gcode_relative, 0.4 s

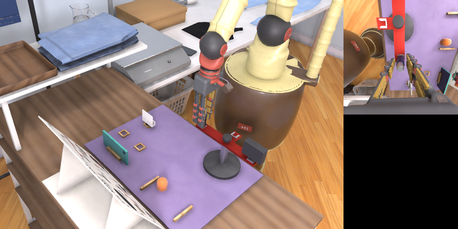R 432 -121 991, -1 0 -100, 94 -35 -1, 35. Camera 1341 134 1741, -72 -30 -62, -42 91 5

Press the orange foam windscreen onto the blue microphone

G91 G1 X-0.1 Y-0.2 Z3.4 A0.0 B0.0 C0.0 S39.9
